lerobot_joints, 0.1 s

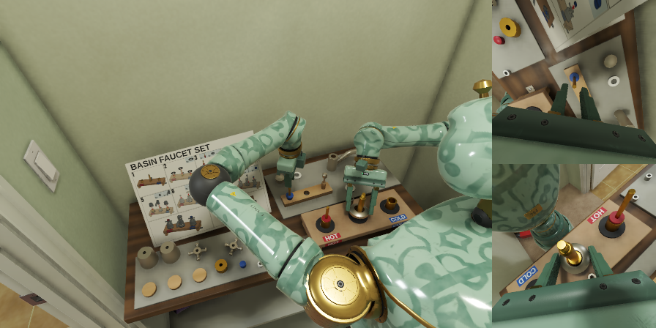R joints 87 22 -86 97 -92 98 -108, 363 6 936, -56 32 -77, 50 87 0, 53. L joints 111 37 -102 99 -113 100 85, 509 171 966, 0 0 -100, 83 -56 0, 24. Torso joints 282. Base. Camera -97 381 1675, 71 -9 -70, -23 -97 -10
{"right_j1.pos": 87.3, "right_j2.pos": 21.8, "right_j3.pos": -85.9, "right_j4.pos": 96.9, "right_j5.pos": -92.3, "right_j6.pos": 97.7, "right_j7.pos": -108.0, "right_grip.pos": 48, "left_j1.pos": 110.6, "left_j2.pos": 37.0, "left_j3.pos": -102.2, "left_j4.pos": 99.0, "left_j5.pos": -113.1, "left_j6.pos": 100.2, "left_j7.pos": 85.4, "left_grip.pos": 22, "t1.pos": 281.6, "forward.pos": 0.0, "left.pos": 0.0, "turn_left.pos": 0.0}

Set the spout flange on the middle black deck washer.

{"right_j1.pos": 87.0, "right_j2.pos": 21.9, "right_j3.pos": -86.1, "right_j4.pos": 97.2, "right_j5.pos": -92.5, "right_j6.pos": 97.2, "right_j7.pos": -107.8, "right_grip.pos": 41, "left_j1.pos": 110.6, "left_j2.pos": 37.0, "left_j3.pos": -102.2, "left_j4.pos": 99.0, "left_j5.pos": -113.1, "left_j6.pos": 100.2, "left_j7.pos": 85.4, "left_grip.pos": 22, "t1.pos": 281.6, "forward.pos": 0.0, "left.pos": 0.0, "turn_left.pos": 0.0}
